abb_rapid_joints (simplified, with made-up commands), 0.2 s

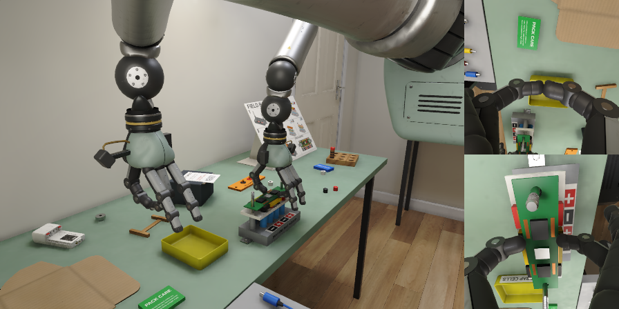R joints 111 -3 -128 110 -46 7 19, 404 28 85, 1 2 -100, -100 1 -1, 33, tips 0 -27 130, 23 77 145, 0 24 131, -23 79 145. L joints 119 69 -124 115 -80 6 -47, 442 398 175, -1 0 -100, 100 0 -1, 0, tips 0 10 128, 23 -91 138, 0 -4 130, -23 -91 138. Torso joints 744. Base. Camera -1 737 428, 58 -77 -27, -80 -60 -1
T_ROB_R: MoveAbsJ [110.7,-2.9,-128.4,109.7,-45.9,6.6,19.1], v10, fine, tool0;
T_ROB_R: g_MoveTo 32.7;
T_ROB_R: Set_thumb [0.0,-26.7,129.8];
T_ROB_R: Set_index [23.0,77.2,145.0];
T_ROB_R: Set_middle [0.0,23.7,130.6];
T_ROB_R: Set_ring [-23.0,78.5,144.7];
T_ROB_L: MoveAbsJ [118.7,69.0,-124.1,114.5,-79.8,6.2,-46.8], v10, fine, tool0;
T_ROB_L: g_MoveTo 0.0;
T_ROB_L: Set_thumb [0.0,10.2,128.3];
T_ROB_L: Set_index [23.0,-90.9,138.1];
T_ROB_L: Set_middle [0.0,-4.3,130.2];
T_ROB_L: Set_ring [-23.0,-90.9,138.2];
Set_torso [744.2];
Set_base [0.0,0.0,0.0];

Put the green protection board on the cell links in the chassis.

T_ROB_R: MoveAbsJ [110.7,-2.9,-128.4,109.7,-45.8,6.6,19.0], v10, fine, tool0;
T_ROB_R: g_MoveTo 17.7;
T_ROB_R: Set_thumb [0.0,-20.7,126.8];
T_ROB_R: Set_index [23.0,78.1,145.1];
T_ROB_R: Set_middle [0.0,14.7,126.7];
T_ROB_R: Set_ring [-23.0,77.5,144.7];
T_ROB_L: Set_thumb [0.0,8.6,128.0];
T_ROB_L: Set_index [23.0,-91.0,137.7];
T_ROB_L: Set_middle [0.0,-1.5,128.8];
T_ROB_L: Set_ring [-23.0,-91.2,137.6];
Set_base [0.0,-0.2,0.0];
